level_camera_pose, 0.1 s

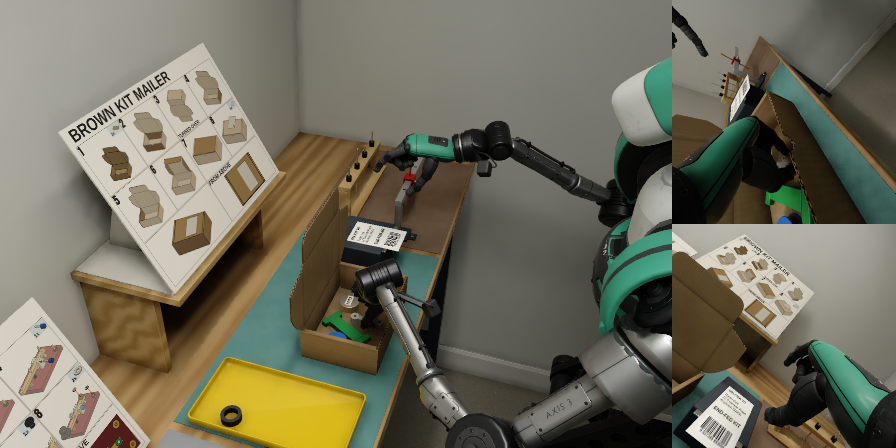R 127 665 1147, -58 81 9, -80 -58 11, 47, tips 15 4 125, 15 89 125, 6 44 74, -10 40 66, -22 39 60. L 69 852 928, -28 95 10, -33 0 -95, 7, tips 15 -31 124, 16 -61 126, 7 -45 63, -11 -42 56, -22 -42 51. Base. Camera 871, 0 56 83, 100 -1 0
R532666537442581509420442511047t500500500i500500500m500500500r500500500l500500500 L517713482472595510467500405007t500500500i500500500m500500500r500500500l500500500 B500500500

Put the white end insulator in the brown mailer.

L517713482472595510467500405010t500502500i500498500l501501500
